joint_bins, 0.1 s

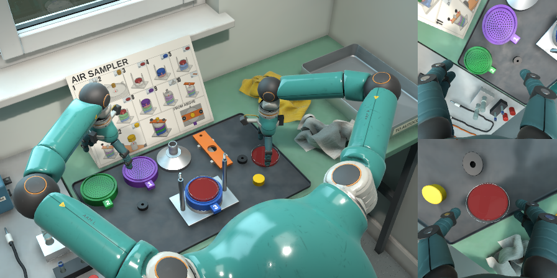R joints 101 84 -84 108 96 -77 77, 479 -310 44, -1 0 -100, 86 -51 -1, 98, tips 0 -58 145, 12 57 146, -12 57 146. L joints 118 59 -79 84 -81 86 -98, 590 152 172, 13 -5 -99, -86 -50 -9, 119, tips 0 69 145, 12 -68 147, -12 -67 147. Torso joints 415. Base. Camera -433 431 1222, 62 -36 -70, -52 -85 -1

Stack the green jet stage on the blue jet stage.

128 128 128 128 128 128 128 197 128 128 128 128 128 128 128 128 128 124 124 121 116 131 124 116 240 128 128 128 128 128 128 128 128 128 129 128 128 128
